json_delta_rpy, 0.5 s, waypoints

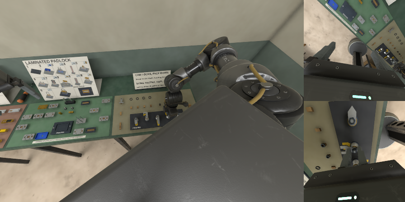R 306 -325 54, 0 0 -100, -94 35 0, 19. L 550 228 407, 0 0 -100, 0 -100 0, 110. Head -36 58. Camera 107 -41 744, 43 -31 -85, -58 -81 0

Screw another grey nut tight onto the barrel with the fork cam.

{"right": {"position": {"x": 0.3, "y": 0.0, "z": -0.2}, "rotation": {"roll": 0.0, "pitch": 0.0, "yaw": 68.1}}, "left": {"position": {"x": -0.2, "y": 0.1, "z": -0.2}, "rotation": {"roll": 0.0, "pitch": 0.0, "yaw": 0.1}}, "head": {"pan": 0.1, "tilt": 0.0}}
